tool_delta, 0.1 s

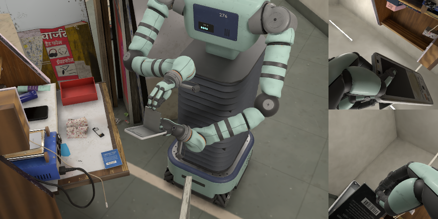R -40 801 897, -44 64 -63, -38 -77 -51, 0, tips 14 42 98, 18 48 102, 4 50 102. L -31 878 883, -40 -60 -69, 68 32 -67, 0, tips 36 -50 94, 17 -34 102, 4 -25 95. Camera 1034, -1 67 74, 100 1 0

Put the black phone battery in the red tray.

R500499503511500500523t498479507i500509503m500509504 L499499501500500500500t487474477i497526479m500500500
